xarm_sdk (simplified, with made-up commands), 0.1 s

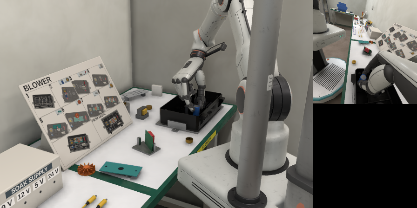R 510 -135 89, -34 -3 -94, -8 100 0, 8, tips 21 46 176, 22 87 178, 9 64 89, -14 60 80, -31 60 72. Camera -547 704 632, 79 -49 -37, -53 -85 0
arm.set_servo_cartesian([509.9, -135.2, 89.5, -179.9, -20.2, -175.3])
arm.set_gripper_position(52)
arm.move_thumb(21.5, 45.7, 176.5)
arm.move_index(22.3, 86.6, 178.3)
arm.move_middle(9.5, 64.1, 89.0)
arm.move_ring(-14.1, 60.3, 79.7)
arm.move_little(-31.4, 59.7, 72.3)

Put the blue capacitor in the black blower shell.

arm.set_servo_cartesian([509.8, -135.2, 84.5, -180.0, -20.0, -175.4])
arm.set_gripper_position(0)
arm.move_thumb(23.4, 63.6, 171.5)
arm.move_index(25.0, 68.9, 172.4)
arm.move_middle(9.4, 64.1, 88.9)
arm.move_ring(-14.2, 59.7, 80.2)
arm.move_little(-30.9, 59.6, 72.1)
